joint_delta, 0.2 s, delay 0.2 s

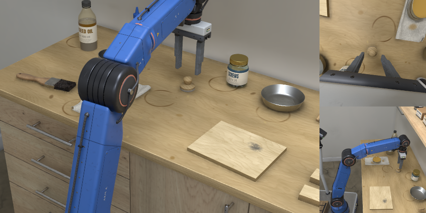R joints -16 14 68 0 98 7, 904 106 80, -1 0 -100, -15 99 0, 66. Camera -310 -912 895, 62 59 -52, 69 -72 2

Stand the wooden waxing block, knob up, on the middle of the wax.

R501493553500454499486
